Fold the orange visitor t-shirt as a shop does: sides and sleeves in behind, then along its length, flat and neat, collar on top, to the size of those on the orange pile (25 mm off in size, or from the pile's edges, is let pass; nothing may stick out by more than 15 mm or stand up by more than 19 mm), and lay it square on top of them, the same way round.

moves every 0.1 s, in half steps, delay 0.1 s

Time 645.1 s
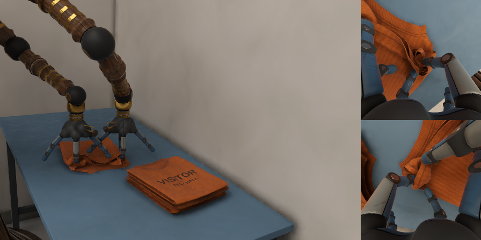C517 R443662628500600500476500597040t500469679i645500658m500529679r356500659e433530544 L398662605500600500524500403030t500527677i638500664m500478675r365500667e316555659

Lt500505501m500491502r492500493
Rm500502500
Rr499500499 Lr495500496
Li501500500
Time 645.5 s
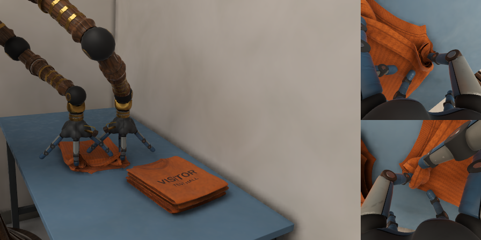C517 R443662628500600500476500597054t500463679i646500658m500537679r356500659e433530544 L398662605500600500524500403054t500537679i645500657m500463679r358500661e316555659

hold
hold
hold
hold
hold
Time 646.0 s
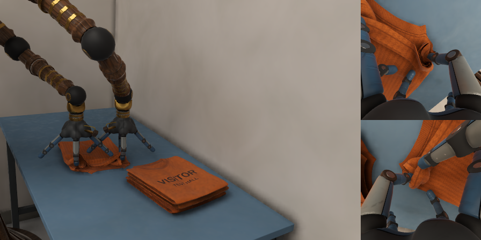C517 R443662628500600500476500597054t500463679i646500658m500537679r356500659e433530544 L398662605500600500524500403054t500537679i646500657m500463679r354500657e316555659

R500496496502502501500 L499498497502500501500
R501496492 L500496494
R502496490504502500500 L501496492504498500500
R502496490504504500500 L498496493504498500500
